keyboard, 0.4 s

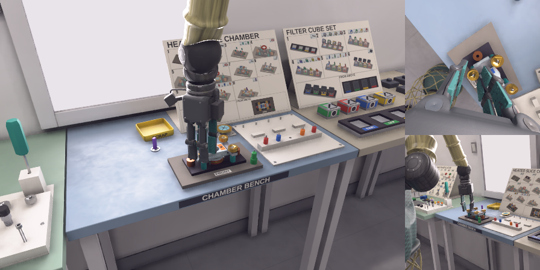R -8 370 602, 0 100 0, 46 0 89, 32. Base. Camera 440, -1 48 88, 100 2 0

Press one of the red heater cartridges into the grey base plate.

> d1 r4 w1
